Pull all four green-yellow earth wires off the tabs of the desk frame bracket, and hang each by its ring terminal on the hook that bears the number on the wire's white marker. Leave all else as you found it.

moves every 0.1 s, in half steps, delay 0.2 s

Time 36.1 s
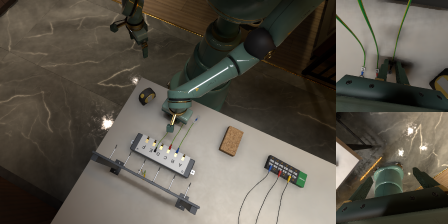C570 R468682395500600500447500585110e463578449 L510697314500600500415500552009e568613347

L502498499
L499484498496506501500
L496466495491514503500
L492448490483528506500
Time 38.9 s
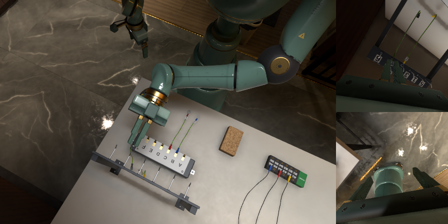C570 R468682395500600500447500585110e463578449 L475637274458520412588534466009e564596318

L500504500
hold
hold
hold
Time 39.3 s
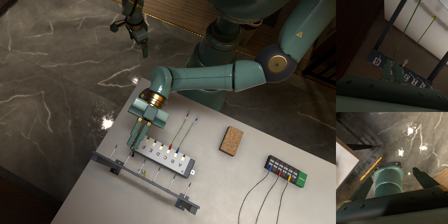C570 R468682395500600500447500585110e463578449 L475638273458521412588534466009e564596318

hold
hold
hold
hold
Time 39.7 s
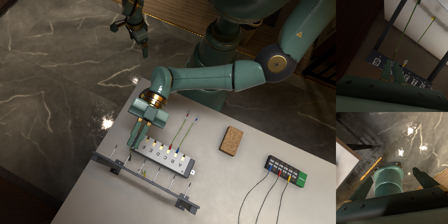C570 R468682395500600500447500585110e463578449 L475638274458521412588534466009e564596318

hold
hold
hold
hold
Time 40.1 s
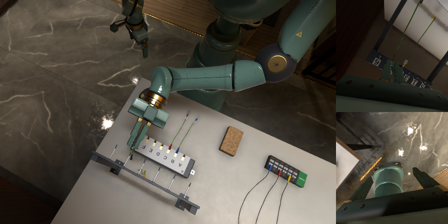C570 R468682395500600500447500585110e463578449 L475638274458521412588534466009e564596318

hold
hold
L498504494
L493510488
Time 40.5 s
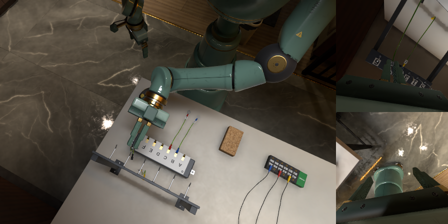C570 R468682395500600500447500585110e463578449 L475638274458521412588534466009e564596318

L493510486
L493510488
L496510489
L496508489
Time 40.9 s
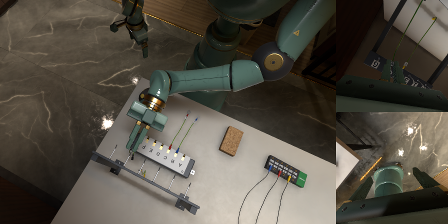C570 R468682395500600500447500585110e463578449 L473640271458521412588534466009e561595319

L493506486498500501500
L492506484
L490504480498500501500
L490498480496500501500
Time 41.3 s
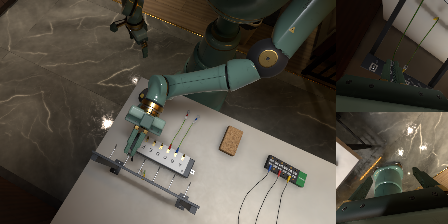C570 R468682395500600500447500585110e463578449 L472642268458520412588534466009e557595321

L494498483496500501500
L497498491
L499498496
hold
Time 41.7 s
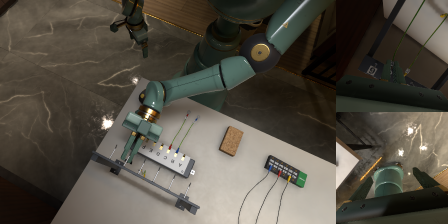C570 R468682395500600500447500585110e463578449 L470642263457518411587534465009e554593323

hold
hold
hold
hold
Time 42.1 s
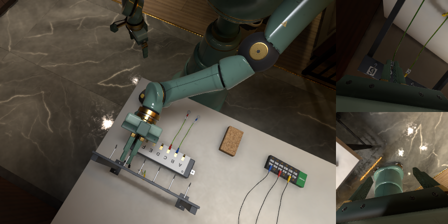C570 R468682395500600500447500585110e463578449 L470642263457518411587534465009e554593323

L502500499500500500511
hold
hold
hold
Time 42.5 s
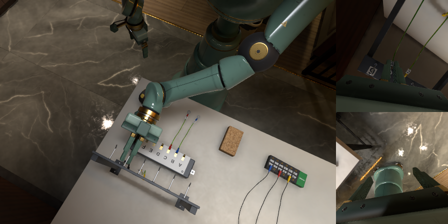C570 R468682395500600500447500585110e463578449 L470642263457518411587534465020e554593323

L502498506
L508498516
L519498529503498503500
L529500538518494513500e546510474
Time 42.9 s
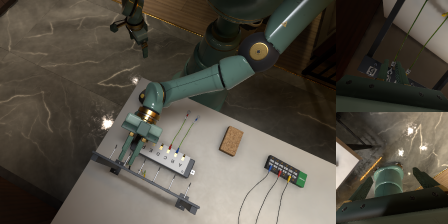C570 R468682395500600500447500585110e463578449 L470642264457518411587534465020e555594323

L535502542534490524500
L536506540546484536500
L535508532552478547500
L534510528553472551500
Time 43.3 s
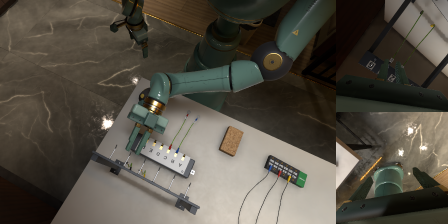C570 R468682395500600500447500585110e463578449 L477642273459529413583550477020e567597318

L535514525552466553500
L534518524551462551500e536522512
L536520523551460551500
L536520521550458548500
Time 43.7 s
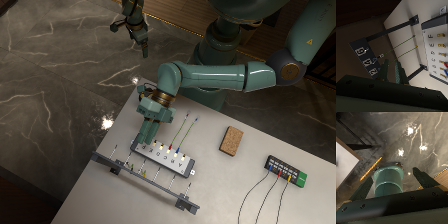C570 R468682395500600500447500585110e463578449 L485645279463547420557580521020e576602319

L534522517549454546500
L533524515548450544500
L535526515547448540500
L535528513546446538500e516520532
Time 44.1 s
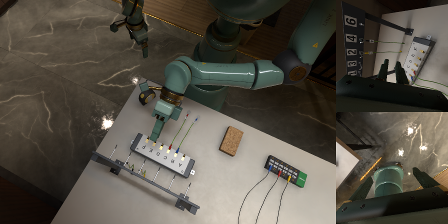C570 R468682395500600500447500585110e463578449 L492650283467564430512576564020e583608325

L532532512544444537500e510518533
L531532510542440533500e501518538
L530534506541438530500e495518538
L525534504538440527500
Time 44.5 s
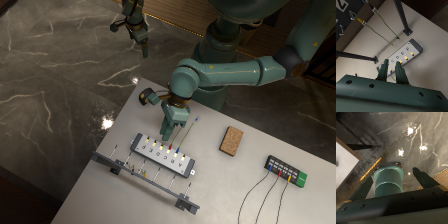C570 R468682395500600500447500585110e463578449 L500658286474579445455541579020e585613333

L520534503536442523500
L517534500528450517500
L512532498520460514500
L507526495514472510500
